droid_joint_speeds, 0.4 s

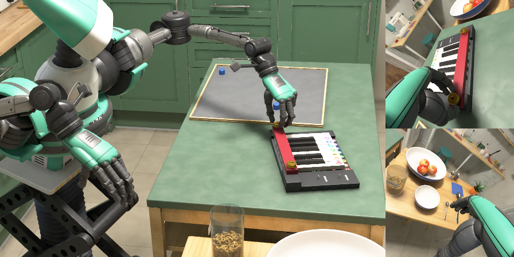R joints 61 112 -22 132 -79 69 -146, 403 -332 218, 1 0 -100, 100 1 1, 96, tips 15 -12 123, 21 106 124, 4 106 125, -13 107 122, -28 104 102. L joints 130 87 -117 108 96 -54 -8, 515 362 68, 0 0 -100, -89 46 0, 29, tips 15 -25 124, 24 -69 125, 5 -69 126, -10 -41 60, -22 -40 56. Torso joints 180. Base. Camera 1086 -1215 915, -42 78 -46, 89 45 -4

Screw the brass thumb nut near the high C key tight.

[0.00, 0.00, 0.00, 0.00, 0.00, 0.00, 0.00, 0.00, 0.000, 0.000, 0.000, 0.000, 0.000, 0.000, 0.000, 0.000, 0.000, 0.000, 0.000, 0.000, 0.000, 0.000, 0.000, -0.10, -0.10, 0.10, 0.40, -1.24, -0.47, 2.32, 0.69, 0.000, 0.002, 0.002, 0.000, 0.000, 0.000, 0.002, 0.000, -0.002, 0.000, 0.003, 0.013, 0.003, 0.004, 0.009, 0.000, 0.000, 0.000, 0.000]
